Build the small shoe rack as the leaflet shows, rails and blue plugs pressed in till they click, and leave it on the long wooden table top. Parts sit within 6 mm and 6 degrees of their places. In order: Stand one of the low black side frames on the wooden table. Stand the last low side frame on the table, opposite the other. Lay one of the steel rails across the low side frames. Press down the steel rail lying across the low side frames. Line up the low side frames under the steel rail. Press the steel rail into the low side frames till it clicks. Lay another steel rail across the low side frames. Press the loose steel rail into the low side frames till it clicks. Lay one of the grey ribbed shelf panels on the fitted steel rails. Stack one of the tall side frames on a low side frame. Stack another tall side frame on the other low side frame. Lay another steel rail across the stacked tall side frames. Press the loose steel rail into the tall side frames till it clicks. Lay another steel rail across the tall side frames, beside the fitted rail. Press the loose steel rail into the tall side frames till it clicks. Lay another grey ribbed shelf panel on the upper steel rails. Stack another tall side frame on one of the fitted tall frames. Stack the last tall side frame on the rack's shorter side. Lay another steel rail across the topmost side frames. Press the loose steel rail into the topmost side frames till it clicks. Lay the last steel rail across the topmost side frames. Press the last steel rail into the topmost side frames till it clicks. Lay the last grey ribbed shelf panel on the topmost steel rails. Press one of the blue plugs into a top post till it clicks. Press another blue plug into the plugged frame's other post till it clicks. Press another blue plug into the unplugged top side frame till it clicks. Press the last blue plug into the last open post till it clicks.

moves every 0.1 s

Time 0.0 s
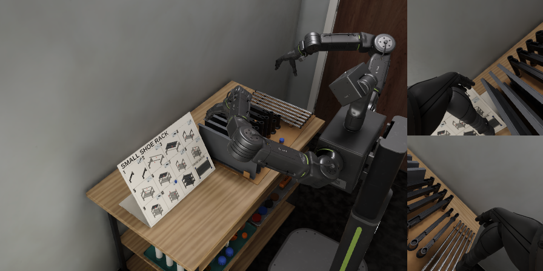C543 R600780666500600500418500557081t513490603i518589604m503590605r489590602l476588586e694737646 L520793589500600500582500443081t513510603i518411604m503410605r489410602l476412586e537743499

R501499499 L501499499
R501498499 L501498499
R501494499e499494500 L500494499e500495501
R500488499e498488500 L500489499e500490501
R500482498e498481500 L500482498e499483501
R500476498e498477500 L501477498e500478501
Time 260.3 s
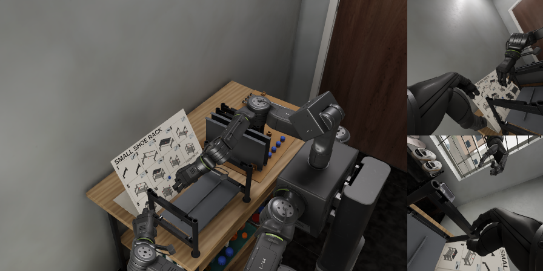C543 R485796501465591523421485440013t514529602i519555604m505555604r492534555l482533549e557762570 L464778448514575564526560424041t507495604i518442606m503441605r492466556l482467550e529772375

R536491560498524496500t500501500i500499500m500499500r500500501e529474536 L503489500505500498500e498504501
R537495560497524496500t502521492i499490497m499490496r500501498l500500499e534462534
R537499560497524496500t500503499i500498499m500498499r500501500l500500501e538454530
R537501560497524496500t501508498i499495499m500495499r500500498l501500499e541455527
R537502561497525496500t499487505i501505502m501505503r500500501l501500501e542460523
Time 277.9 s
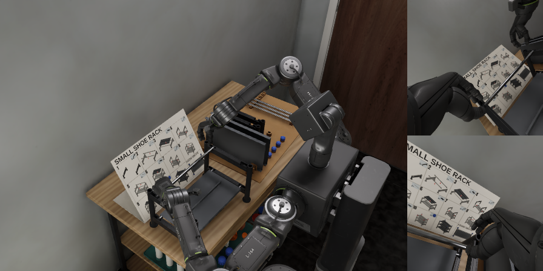C543 R506792559496599486443510581031t509518604i518561605m503561605r492534555l482533550e585726583 L472787488497594534553530421011t513478605i520456606m505453605r492466556l482467550e511765385

R543501558499513500500e546503528 L513514562484483498500t500494500m500505500
R543503557499513500500 L513514563484483497500t500494500m500504500
R543505558499513500500 L513515563484484496500t500494500
R544506558500513500500 L513515561485485496500t500494500e460486588
R544507558499513501500 L512514553486487496500t500494500e473480580
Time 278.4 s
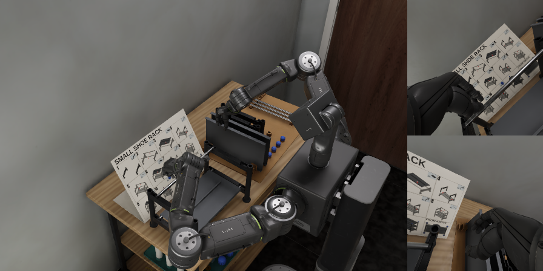C543 R523793583493599485459510591031t509518604i518561605m503561605r492534555l482533550e606729595 L477794513498599510571509430000t513469605i520458606m505458605r492466556l482467550e489761417

R544507557499512502500 L510511543489489497500t500494500e484478565
R544508556498512503500 L506506526493493498500t500495498i499503499m500502499e493483543
R543508556499511504500 Lt502484493i498508497m499508496r500500498l500500499
R542509555499511505500e550525508 Lt502484493l501500498
R541509554499511505500e547527505 L501499499500499500500i498507497m499507496r500500497
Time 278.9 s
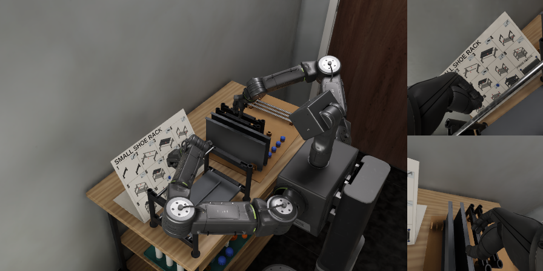C543 R541796608485598485474511596031t509518604i518561605m503561605r492534555l482533550e629738601 L479797525500600500578500437000t513464604i520460605m505460605r492466554l482467549e485755434

R541510555500511504500e544533504 Lt500496499i499502499m500501499l501499498
R542510556501512503500 Lt500498500i499501500r500500498l500500498
R542511556501513501500 Lr500500498l500500498
R542511555502514500500 L500500499r500500498l500500498
R541512554502515499500 Lr500499499l500499499
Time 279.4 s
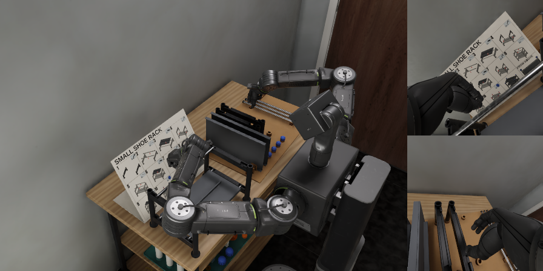C543 R558801632478597487491511599031t509518604i518561605m503561605r492534555l482533550e646751601 L480797525500600500578500438000t513465605i520458605m505459605r492466551l482467546e485755434

R541512554502516498500 L500500498m500501499
R540513555502516497500 Ll500500501
R540514555502517496500e502512501
R539516554502517495500 Lr500500501
R539518553501518494500
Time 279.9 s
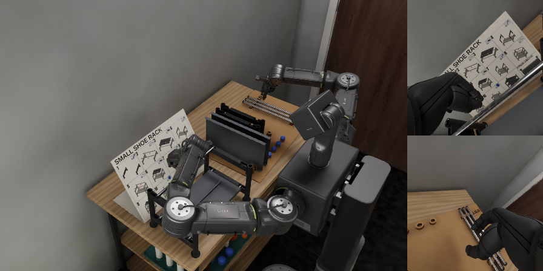C543 R576807655480598494515509599031t509518604i518561605m503561605r492534555l482533550e650758601 L480797525500600500578500438000t513465604i520458605m505458605r492465551l482467546e485755434

R538520553501518494500
R537523552501518494500
R536527550501517495500
R534530548500517495500
R529534541500515496500e466513509
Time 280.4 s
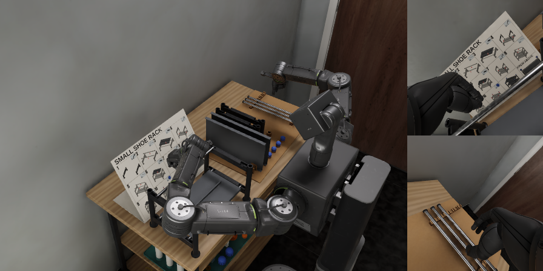C543 R592818677487599497539508592031t509518604i518561605m503561605r492534555l482533550e642759604 L480797525500600500578500438000t513465604i520458605m505458605r492466552l482467547e485755434

R523536533500514496500e463519509
R516537522500512497500e466520506
R510534514500510498500
R504523507501506499500
R500511502
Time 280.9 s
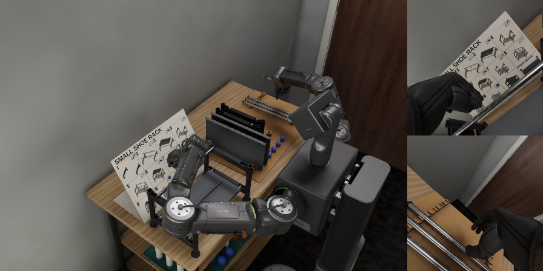C543 R600833688490599497555508583031t509518604i518561605m503561605r492534555l482533550e630766606 L479797525500600500578500438000t513465604i520458605m505458605r492466552l482467547e485755434

hold
hold
hold
hold
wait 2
R499498497 L500500498
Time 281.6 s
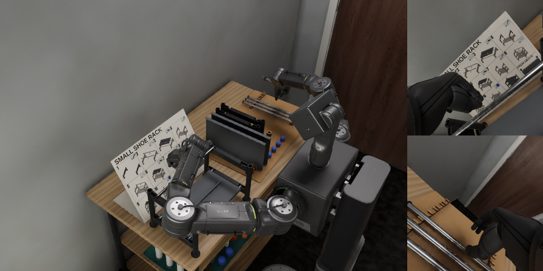C543 R599834688490600498555507583031t509518604i518561605m503561605r492534555l482533550e629766606 L480797525500600500578500438000t513465604i520458605m505458605r492466552l482467547e485755434

L500500497
R499498497
hold
hold
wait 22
L500505499
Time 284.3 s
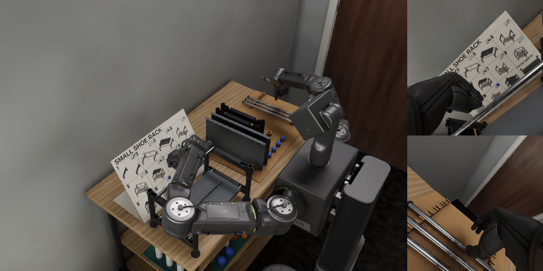C543 R599834688490600498555507583031t509518604i518561605m503561605r492534555l482533550e629766606 L479797524500600500578500438000t513465604i520458605m505458605r492466552l482467547e485755434

L500510499500501500500e500500501
L500515499e500499501
L501515498e500499500
L501513498e500498501
L501512498e500498501
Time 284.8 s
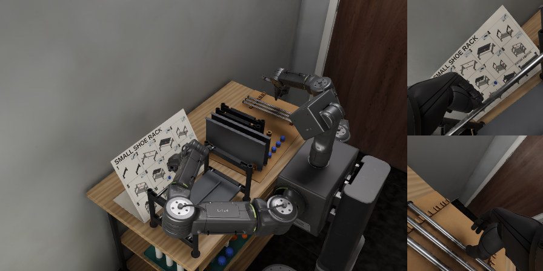C543 R599834688490600498555507583031t509518604i518561605m503561605r492534555l482533550e629766606 L479803524500600500578500437000t513465604i520458605m505458605r492466552l482467547e485755434

L500511499e500497502
L500512499e500498502
L500511499e500499503
L500512498500500500500t501494497i498507497m500506498
L499514498m500506499
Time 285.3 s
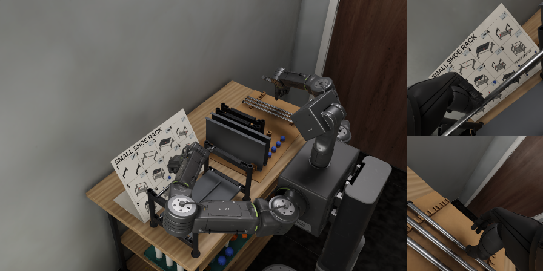C543 R599833687490599498555507583031t509518604i518561605m503561605r492534555l482533550e629766606 L480805524499600501578501437000t513465604i520460605m505458604r492466552l482467547e485753434

L499515498l500500501
L500515498i499505498r500500501
hold
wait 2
L501506498t501494498i499502499m500502499
L500498497t500501500i500495501m500495501r500500501l500500501
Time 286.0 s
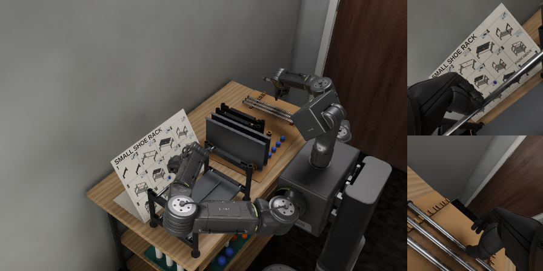C543 R599834688490599498555507583031t509518604i518561605m503561605r492534555l482533550e629767606 L479805524499600500578500437000t513466604i521461604m505459604r492466553l482467548e485753434

L496497491501500498500t500508500i500486501m500487501r500500502l500501502
L492496484503500497500t500511501i500485501m501485501r500501502
L489496479504500497500t500512500i501487500m500489500r499500502l500500501
L489497477504500497500t500506500i499493500l501500501
R501499498 L488499477503501497500r500500501
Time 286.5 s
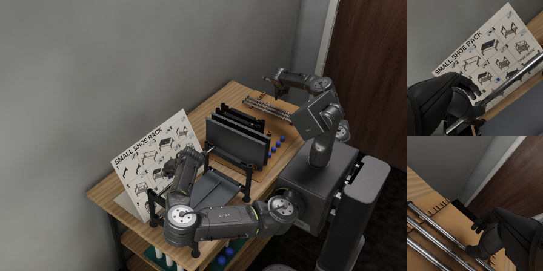C543 R599833688490599498555507583031t509518604i518561605m503561605r492534555l482533550e629766606 L476804518503600504578500437021t513478604i521444605m505444605r491466555l482467550e486755427

L488501479503501496500
L491504485
L495507492
L499508497
L500508499
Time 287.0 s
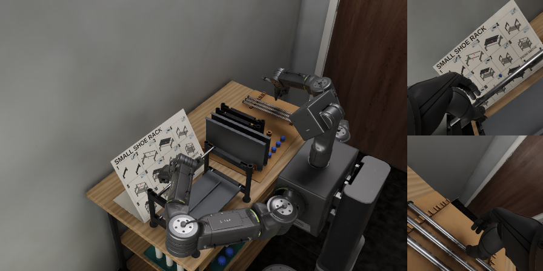C543 R599834688490600498555507583031t509518604i518561605m503561605r492534555l482533550e629766606 L473806514507600506577499436021t513478604i520444605m505444605r492466556l483467550e488757420

L501505499
hold
hold
hold
Lt501489500i498506500m498506500
hold
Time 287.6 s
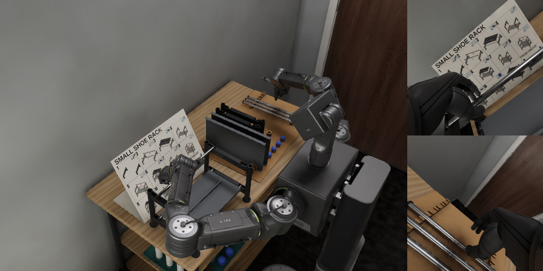C543 R599834688490600498555507583031t509518604i518561605m503561605r492534555l482533550e629766606 L473807514507600506577499436015t513473604i519446605m504447605r492466556l483467550e488758420

hold
Lt500496500i499504500m499504500
Lt500495500i499505500m500505500
Lt499492499i499506499m500506499
Lt499490498i500507498m501507498
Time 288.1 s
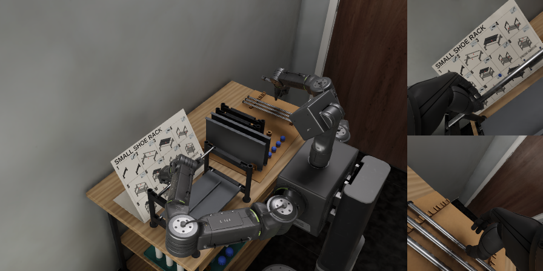C543 R599834688490600498555507583031t509518604i518561605m503561605r492534555l482533550e629766606 L473807514506600506577499436008t513469606i517449606m503449606r492466556l483467550e488758420

Lt500488496i500506497m501507496
Lt500486495i501504498
Lt500486494i501503498m501507495
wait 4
L500499499
L500498499
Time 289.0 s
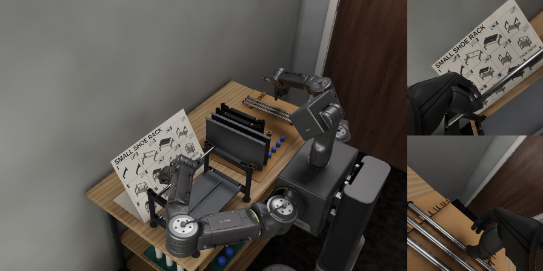C543 R599834688490600498555507583031t509518604i518561605m503561605r492534555l482533550e629767606 L473807514507600506577499436007t513468604i519448605m504448605r492466556l483467550e488758420

L500497499
hold
L501497499
hold
hold
hold
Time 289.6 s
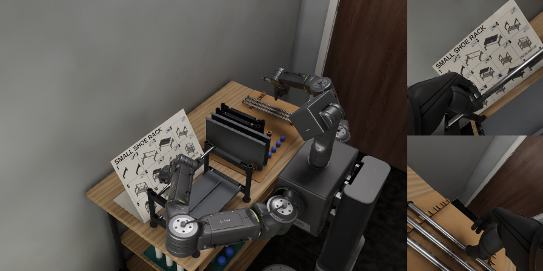C543 R599834688490600498555507583031t509518604i518561605m503561605r492534555l482533550e629766606 L473807514507600506577499436007t513468605i519448605m504449605r492466556l483467550e488758420

L500501499
L500503499
L500504499e500497500
L501504499e500497500
L501504498e500498500
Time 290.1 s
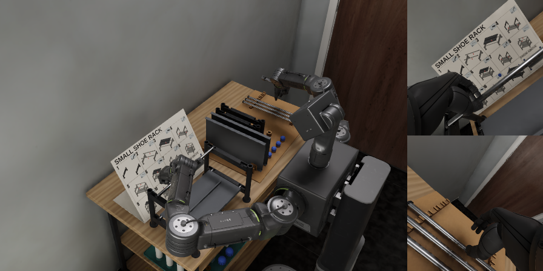C543 R599834688490599498555507583031t509518604i518561605m503561605r492534555l482533550e629767606 L473807514506600506577499436007t513468604i519448605m504449605r492466556l483467550e488757420

Le499503502
hold
hold
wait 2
Lt496514500i500490500m501489500
Lt496519498i500491499m501491498
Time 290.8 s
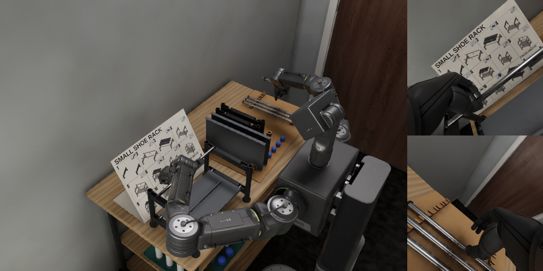C543 R599834688490600498555507583031t509518604i518561605m503561605r492534555l482533550e629766606 L473808514506600506577499436009t513469604i519447605m504448604r492466556l483467550e488758420

L500502499t497519498i499491499m501491498
Lt498514499i500494500m500493500
Lt499502501i499498501m499497502
Lt500497501i500500501m498500502
Lt500494501i499502500
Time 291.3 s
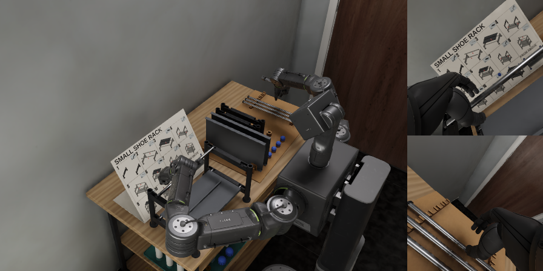C543 R599834688490600498555507583031t509518604i518561605m503561605r492534555l482533550e629766606 L473808514507600506577499436037t509486604i518437605m504437605r492466556l483467550e488758420

hold
hold
hold
R501516498t504501501i502499501m502498501 L501485494503503502500
R501530498t504504501i502497501m502496501 L500470488505507504500
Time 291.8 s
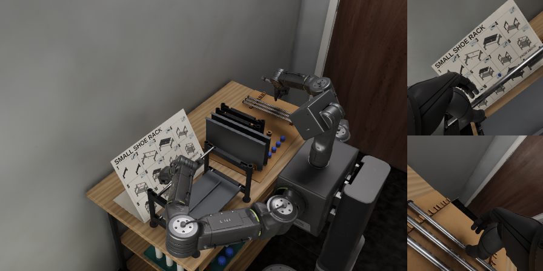C543 R599836688490600498555507583030t511518604i519561606m504560605r492534555l482533550e629767606 L473806513506600507576500435031t509482604i518439605m503438605r492466556l483467550e488758420

R501529498i502496500m502496500 L499462478508510506500
R500516498t501505500i501494500m500494500 L498464469508511506500
Rt500504499i500496499m500497499 L498469457509512506500
Rt501516495i499491497m500492497r500500499l500500499 L497474448510513506500
Rt500502499i500498499m500498499r500500501l501500500 L496480439511514506500
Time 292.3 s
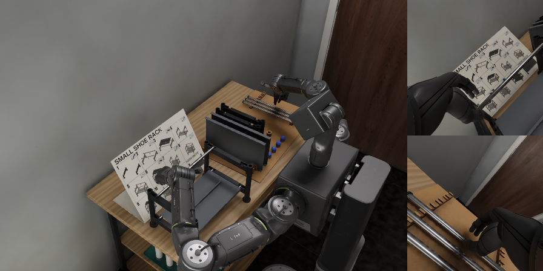C543 R599843688490599498555507583009t513530603i519551604m505552604r492534555l482533550e626771606 L472792499499598520563516424031t509482604i518439605m503438605r492466556l483467550e498759400

Rt501510497i499494499m500494498r500500499l500500499 L495486434512515506500
Rt499494503i501503502m500503502r500500501l500500501 L495491431513515505500
Rt500502500i500500501m500499500r500500499l500500499 L494495430513516505500e559525456
Rt499493502i501504501m500504502r500500501l500500501 L493499430513515504500e554526466
Rt500496501 L493501430513515504500e547528476
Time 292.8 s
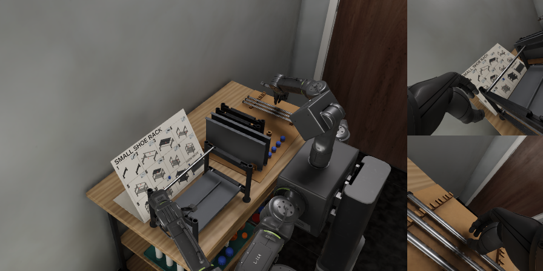C543 R599842687490599498555507583012t513528604i520553605m505553605r492534555l482533550e626771606 L469789471498593537543535417031t509482604i517439605m503438605r492466556l483467550e522770378

Rm500502501 L494503431514515503500e539528484
L495503432514516503500e531526490
L495504440513514502500e519521496
L496504451510512501500
L498503470506507500500
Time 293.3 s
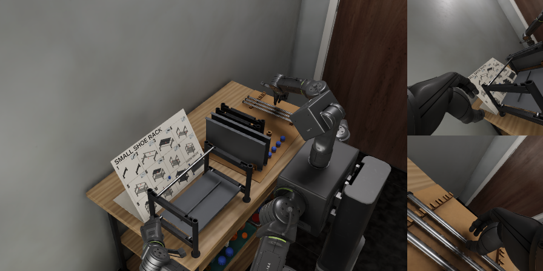C543 R599842687490600498555507583017t512525605i520554605m505554605r492534556l482533550e626771606 L467790446503584554525551418031t509482604i517439605m503439605r492466556l483467550e534780373

L499502485
hold
hold
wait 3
R501499500
R502500500
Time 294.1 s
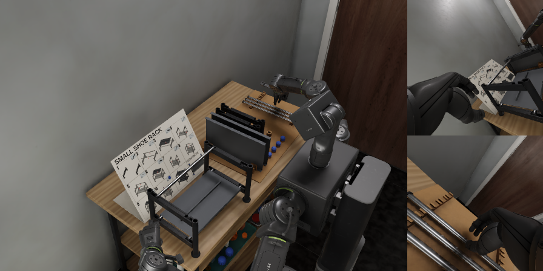C543 R599842687490600498555507583017t512525605i520554605m505554605r492534556l482533550e626771606 L466791444505584555524552418031t509482604i517439605m503439605r492466556l483467550e535781373

hold
hold
hold
R501505499
R502511499
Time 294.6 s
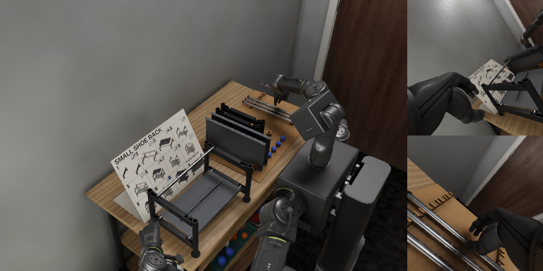C543 R599843688490600498555507583017t512525605i520554605m505554605r492534556l482533550e625771606 L466791444505584555524552418031t509482604i517439605m503439605r492466556l483467550e535781373

R502514500
R502514500
R501512500
R500511499
R500509499
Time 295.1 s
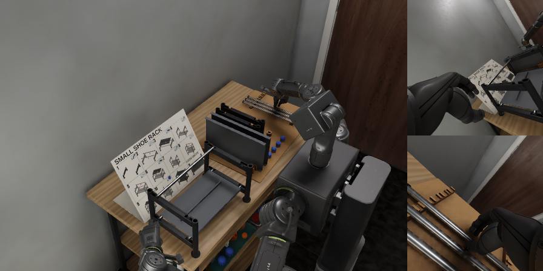C543 R599849688490600498555507583017t512525605i520554605m505554605r492534556l482533550e623775606 L466791444505584555524552418031t509482604i517439605m503439605r492466556l483467550e535781373

R501508499
R501505499
hold
hold
hold
Rt501507500i497496500m498496500
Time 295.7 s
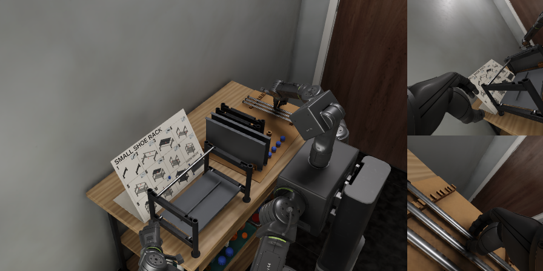C543 R599851688490600498555507583016t513525605i520554605m505554605r492534556l482533550e622776606 L466791444505584555524552418031t509482604i517439605m503438605r492466556l483467550e535781373

Rt501508500
hold
Rt500508499
Rt500511498i500498500
Rt500514496i501497499m500498498
Rt501516495i501495499m500497498
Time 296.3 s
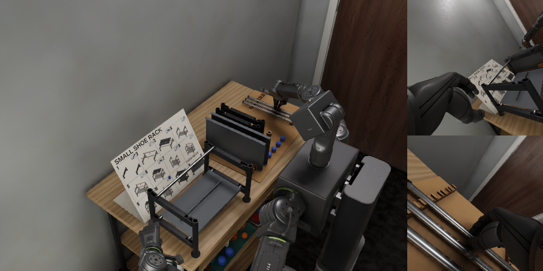C543 R599851687490600498555507583008t513531606i518552606m503551606r492534556l482533550e622776606 L466791444505584555524552418031t509482604i517439605m503438605r492466556l483467550e535781373

Rt501517494i501494498m500495498
Rt501518492i500493497
Rt500516493i499491497m501493498
hold
hold
hold
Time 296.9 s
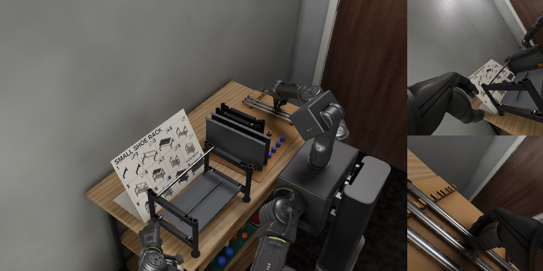C543 R599851687490600498555507583007t512531605i518550605m504550606r492534556l482533550e622776606 L466791444505584555524552418031t509482604i517439605m503438605r492466556l483467550e535781373

R502495500
R502490500
R502484500
R501479500t498503499i499499499m499500499
R500473499t497505499m499499499
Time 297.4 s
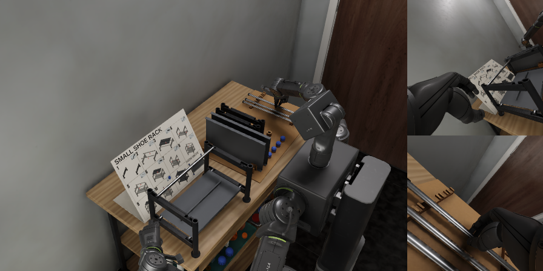C543 R600847688490600498555507583007t512531605i518551606m504551606r492534556l482533550e624774606 L466791444505584555524552418031t509482604i517439605m503438605r492466556l483467550e535781374

R500468499t498507499i498498499m499498498
R501475499t499510498i498496499m499496498
Rt501512497i499494499m500494497
Rt501513495i500493499m501492497
hold
